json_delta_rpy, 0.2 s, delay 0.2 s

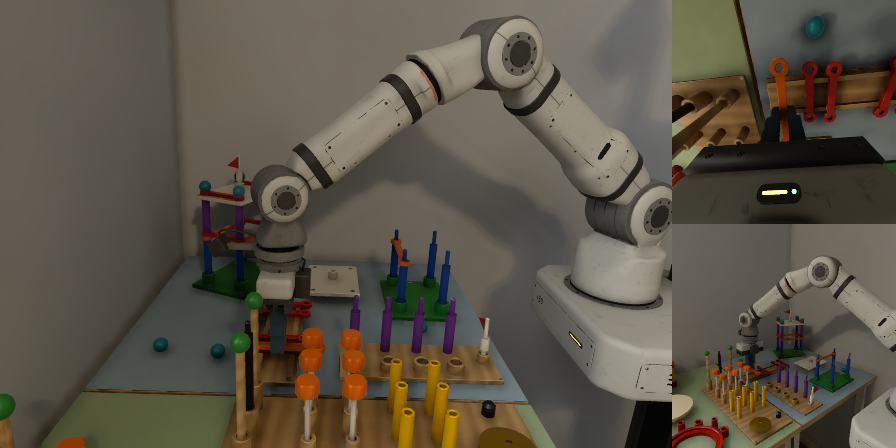R 663 213 53, 0 0 -100, 0 -100 0, 11. Camera 585 856 433, 0 -96 -29, -100 -1 4

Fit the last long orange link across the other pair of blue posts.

{"arm": {"position": {"x": -34.8, "y": -33.6, "z": 25.5}, "rotation": {"roll": 0.0, "pitch": 0.0, "yaw": -11.5}, "grip": 0.00}}
